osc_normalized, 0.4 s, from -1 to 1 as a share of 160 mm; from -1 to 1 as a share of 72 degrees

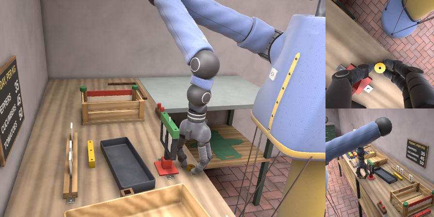R 488 146 22, 0 0 -100, -76 65 1, 25, tips 0 -27 177, 15 21 178, -15 21 178. Base. Camera 681 945 560, -9 -92 -38, -100 8 6

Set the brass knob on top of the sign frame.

[-0.001, -0.001, 0.031, 0.000, 0.000, 0.000, 0.93, 0.000, 0.007, 0.002, 0.000, -0.007, 0.001, 0.000, -0.009, 0.001, 0.000, 0.000, 0.000]
